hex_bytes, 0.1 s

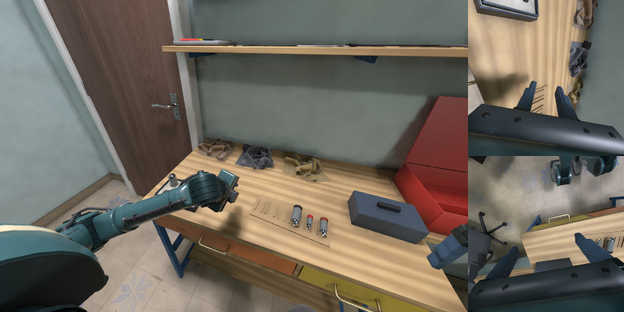R 411 313 115, 0 100 0, -94 0 34, 110. L -9 413 395, 26 71 66, 46 -69 56, 38. Base. Head 20 34. Camera 1311, 0 57 83, 100 0 0

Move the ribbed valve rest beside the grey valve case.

80080080080080080000078781780C7FC7FB711A83800800800800800
